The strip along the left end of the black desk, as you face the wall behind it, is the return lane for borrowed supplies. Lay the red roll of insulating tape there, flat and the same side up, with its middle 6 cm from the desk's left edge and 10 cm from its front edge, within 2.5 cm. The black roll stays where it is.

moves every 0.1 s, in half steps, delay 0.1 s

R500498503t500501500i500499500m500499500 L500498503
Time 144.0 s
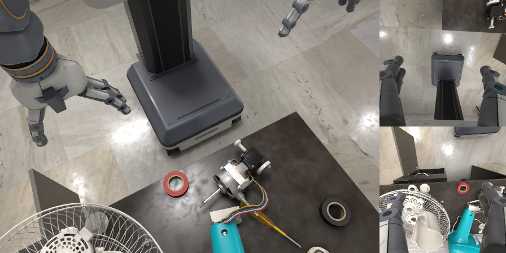C563 R451604306499600500589501545126t500425646i512574647m488574647e451549331 L561598358500600500411500454126t500575645i512426647m488426647e553545381

R508506500t500509500i500491500m500491500 L503498503
R523518496499502499500t500512500i500488500m500488500 L506498505
R541534494496504499500t500511500i500489500m500489500 L512498508
R558550491494504497500t500508499i500490499m500490499 L519498512
R566560488493504496500t500507500i500489500m500489500 L525496515
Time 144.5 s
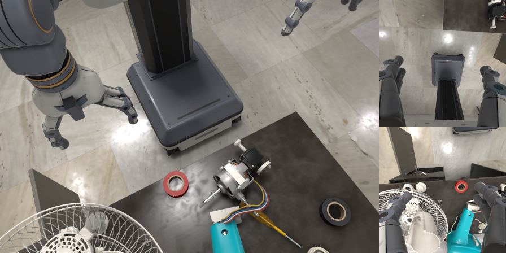C563 R458610305500600498590501543106t500437646i512561647m488561647e455552331 L563598359500600500411500454126t500575645i512426647m488426647e554545382

R570566486493504496500t500506500i500490500m500490500 L530496517
R572570487493504496500t500506500i500495500m500495500 L532498519
R569572485493506496500t500505500i500501500m500501500 L535498518
R560576485493506496500t500505501i500493500m500493500 L535498518
R550582487493504496500t500500499i500499500m500499500 L532498519
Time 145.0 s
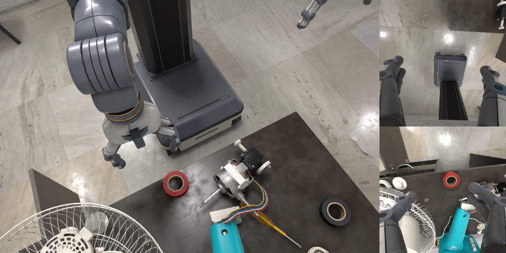C563 R477630300503600492592500539088t500446646i512552647m488552647e469568330 L572598363500600500411500454126t500575645i512426647m488426647e561545385

R538580489493504496500t500501500 L529498519
R524572492494504497500t500514500i500490500m500490500 L526498516
R514556494494502497500t500502500i500501500m500501500 L519498512
R504540496 L513498509
R500524497 L509496505
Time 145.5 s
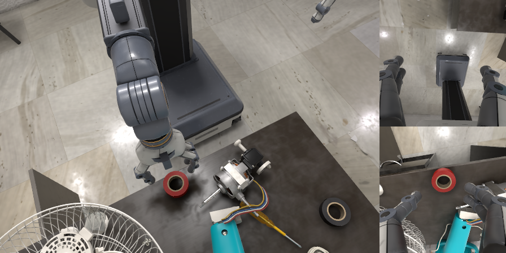C563 R485650297505599487593500536075t500453646i512546647m488546647e476585329 L579598367500600500411500454126t500575645i512426647m488426647e567545388

hold
L499498501
hold
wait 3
R499494504 L499494504
hold
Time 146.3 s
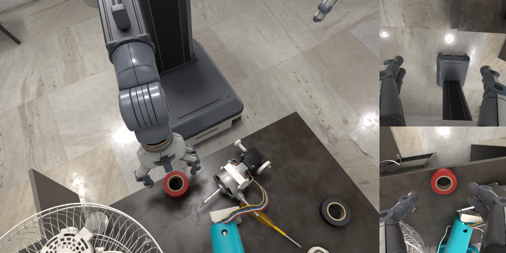C563 R485652296505599487593500536083t500449646i512550647m488550647e475588329 L579598367500600500411500454126t500575645i512426647m488426647e568545389

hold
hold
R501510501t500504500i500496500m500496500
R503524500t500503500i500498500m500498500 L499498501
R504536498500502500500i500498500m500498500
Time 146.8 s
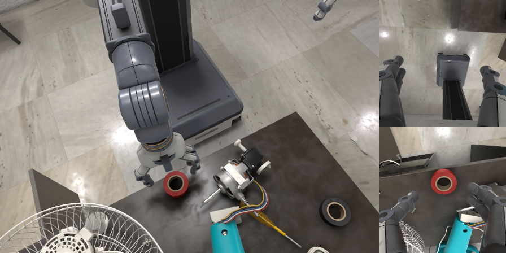C563 R485652297505599487593500536082t500450646i512549647m488549647e475588329 L579598368500600500411500454126t500575645i512426647m488426647e568545389

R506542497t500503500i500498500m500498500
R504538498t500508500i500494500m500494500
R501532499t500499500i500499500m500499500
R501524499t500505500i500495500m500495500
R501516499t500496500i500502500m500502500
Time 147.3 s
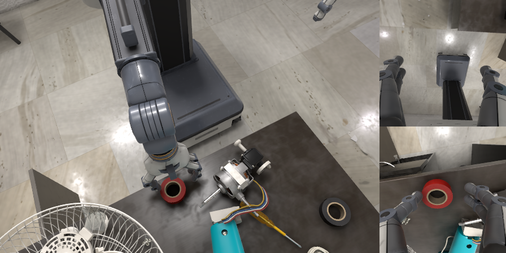C563 R486663296505599487594500535071t500456646i512544647m488544647e477597328 L579598368500600500411500454126t500575645i512426647m488426647e568545389

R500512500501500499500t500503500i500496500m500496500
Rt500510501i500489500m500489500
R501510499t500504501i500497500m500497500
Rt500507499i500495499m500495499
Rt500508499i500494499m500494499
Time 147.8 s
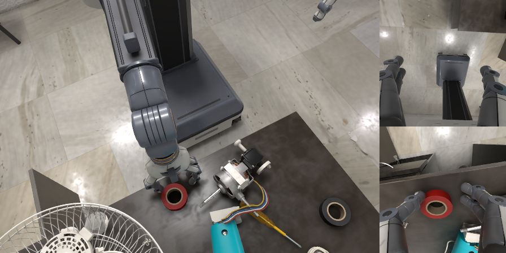C563 R486666295505599487594500535058t500462646i512537647m488537647e477599327 L579598367500600500411500454126t500575645i512426647m488426647e568545389

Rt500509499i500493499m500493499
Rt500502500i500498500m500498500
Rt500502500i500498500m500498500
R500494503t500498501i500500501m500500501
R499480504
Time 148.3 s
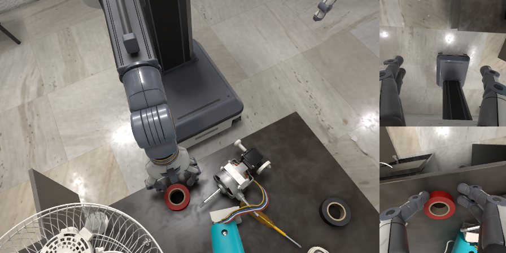C563 R486666295505599487594500535047t500468645i512533646m488533646e477599327 L579598368500600500411500454126t500575645i512426647m488426647e568545389

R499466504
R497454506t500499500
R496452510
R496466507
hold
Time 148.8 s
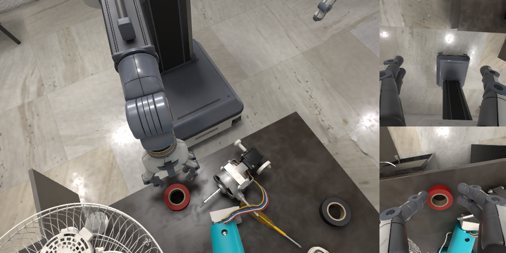C563 R485657297505599487594500535049t500467646i512533647m488533647e476592329 L579598368500600500411500454126t500575645i512426647m488426647e568545389

hold
hold
R502500491500496500500t500496500i500504500m500504500
R503500479500492500500t500488500i500512500m500512500
R503502473500492500500t500487500i500513500m500513500
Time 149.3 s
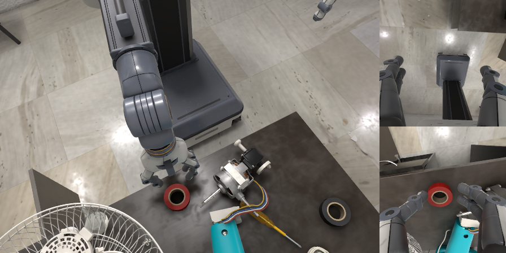C563 R486656295505599487593500537052t500465646i512534647m488534647e476591328 L579598368500600500411500454126t500575645i512426647m488426647e568545389

R503502473500492500500
R503500476500492500500
R502500480500494500500
R500500489497496500500
R500498497
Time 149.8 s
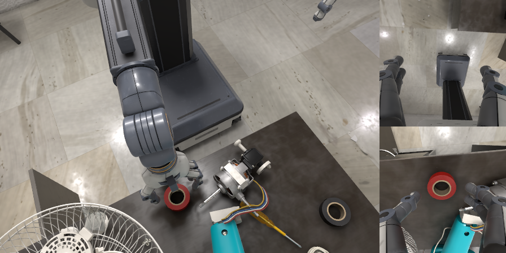C563 R486657289506599488590500543075t500453646i512546647m488546647e477592320 L579598368500600500411500454126t500575645i512426647m488426647e568545389

R500496503500500500500
hold
hold
R500510500
R499524499
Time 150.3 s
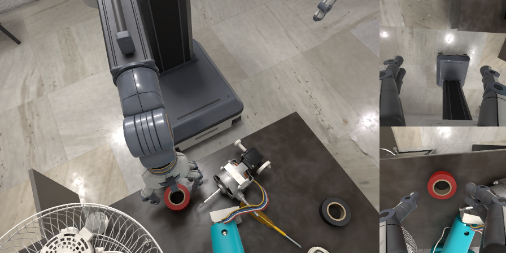C563 R486657288506599488590500543075t500453646i512546647m488546647e477592320 L579598368500600500411500454126t500575645i512426647m488426647e568545389

R500530497
R500530497
R501524499
R500516500
hold
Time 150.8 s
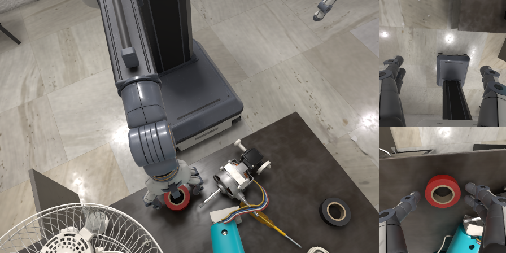C563 R487665288506599488590500543075t500453646i512546647m488546647e477599319 L579598367500600500411500454126t500575645i512426647m488426647e568545389

hold
Rt500504500i500497500m500497500
Rt500512500i500489500m500489500
R501498501
Rt500502500i500499500m500499500
R499498501t500505499i500496499m500496499
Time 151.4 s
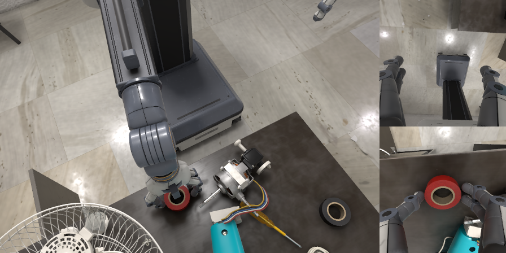C563 R487666287506599488590500543059t500462646i512538647m488538647e477600319 L579598368500600500411500454126t500575645i512426647m488426647e568545389

Rt500509499i500493499m500493499
Rt500515497i500488498m500488498
hold
R500494503t500514497i500488498m500488498
R500480503
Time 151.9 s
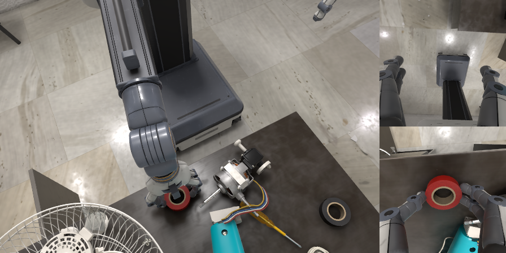C563 R487666287506599488590500543054t500465645i512536646m488536646e477600319 L579598368500600500411500454126t500575645i512426647m488426647e568545389

R499464504
R496454507
R495452509
R497466506
R499486504
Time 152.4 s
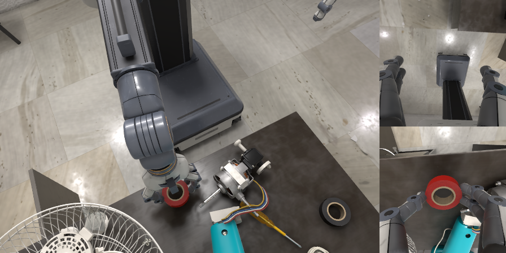C563 R486657288506599488590500543054t500465645i512536646m488536646e477593320 L579598368500600500411500454126t500575645i512426647m488426647e568545389

hold
hold
R510480504
R522460509
R537444516500496500500
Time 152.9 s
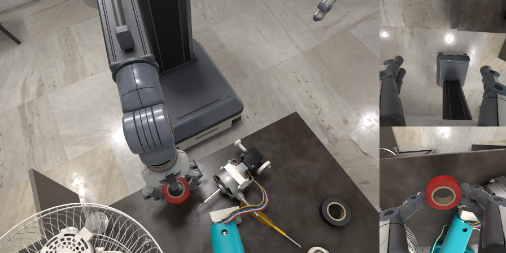C563 R488653289506599488590500544054t500465645i512536646m488536646e477590321 L579598367500600500411500454126t500575645i512426647m488426647e568545389

R552434521500492500500
R569436528500490500500
R580446531500492500500
R589462533500492500500
R593476535500490500500
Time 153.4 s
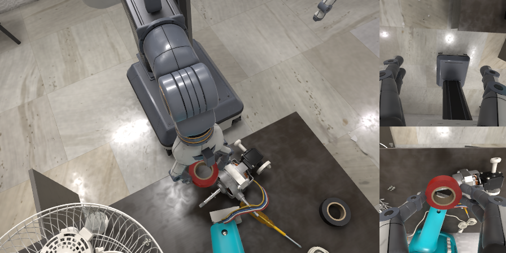C563 R505638295506599488587500549054t500465645i512536646m488536646e490578326 L579598368500600500411500454126t500575645i512426647m488426647e568545389

R595488536499490499500
R596494534500490497500
R596498534501490499500
R596498534500490500500
R596502537500492500500
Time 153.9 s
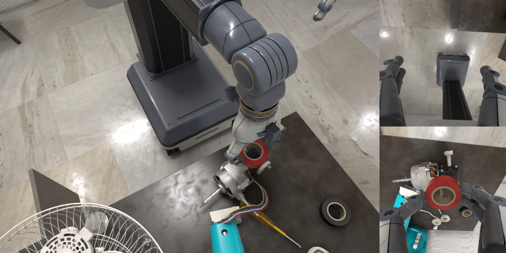C563 R532637304508599489582500557054t500465645i512536646m488536646e511575332 L579598368500600500411500454126t500575645i512426647m488426647e568545389

R595510536501492499500
R589526533500490497500
R583542531499490499500
R568560527500490500500
R553570519500492500500
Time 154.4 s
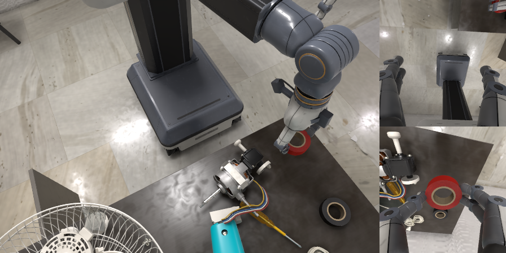C563 R556645313509599489577500564054t500465645i512536646m488536646e533581338 L579598368500600500411500454126t500575645i512426647m488426647e568545389

R537570516
R527562512500498497500
R517550508
R509540505
R503530503500500500500
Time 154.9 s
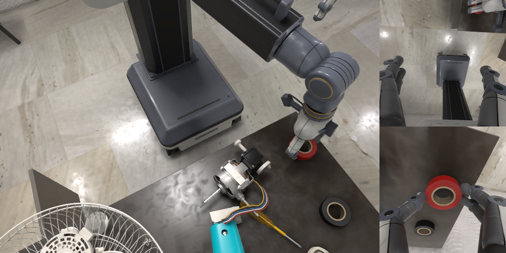C563 R565662316510599490575500567054t500465645i512536646m488536646e542596340 L579598368500600500411500454126t500575645i512426647m488426647e568545389

R501518501
R499506501
hold
hold
R499498501t500507499i500494499m500494499
Rt500501500i500499500m500499500
